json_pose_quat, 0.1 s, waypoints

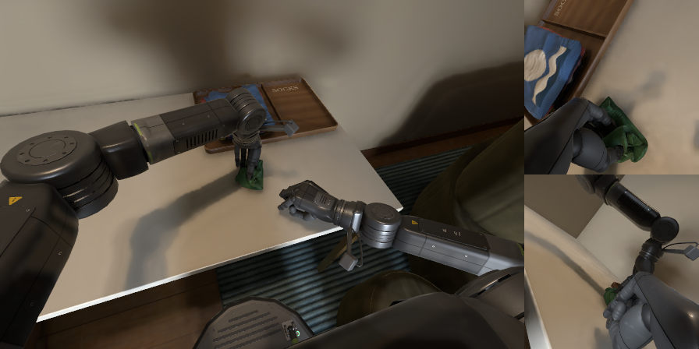R 353 -145 818, 44 41 -80, 58 54 61, 0, tips 21 44 81, 18 48 125, 6 44 74, -10 40 66, -22 39 60. L 482 -97 816, -38 18 -91, -82 39 42, 16, tips 15 -31 125, 21 -62 125, 4 -62 125, -13 -62 122, -28 -64 109. Base. Head -17 49. Camera 108 14 1326, 56 -22 -80, -30 -95 5
{"right": {"position": [0.353, -0.145, 0.818], "rotation": [0.127, 0.379, 0.869, 0.293], "gripper": 0.000, "thumb": [0.021, 0.044, 0.081], "index": [0.018, 0.048, 0.125], "middle": [0.006, 0.044, 0.074], "ring": [-0.010, 0.040, 0.066], "little": [-0.022, 0.039, 0.060]}, "left": {"position": [0.482, -0.097, 0.816], "rotation": [0.113, 0.524, -0.824, -0.180], "gripper": 0.016, "thumb": [0.015, -0.031, 0.125], "index": [0.021, -0.062, 0.125], "middle": [0.004, -0.062, 0.125], "ring": [-0.013, -0.062, 0.122], "little": [-0.028, -0.064, 0.109]}, "base": [0.000, 0.000, 0.000], "head": [-0.301, 0.851]}

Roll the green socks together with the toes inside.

{"right": {"position": [0.352, -0.145, 0.817], "rotation": [0.129, 0.381, 0.868, 0.291], "thumb": [0.021, 0.045, 0.081], "index": [0.017, 0.049, 0.124], "middle": [0.006, 0.043, 0.074], "little": [-0.023, 0.039, 0.060]}, "left": {"position": [0.484, -0.098, 0.815], "rotation": [0.089, 0.529, -0.833, -0.138], "gripper": 0.023, "thumb": [0.014, -0.028, 0.125], "index": [0.021, -0.065, 0.125], "middle": [0.004, -0.065, 0.125], "ring": [-0.013, -0.065, 0.122], "little": [-0.028, -0.068, 0.109]}, "head": [-0.292, 0.848]}
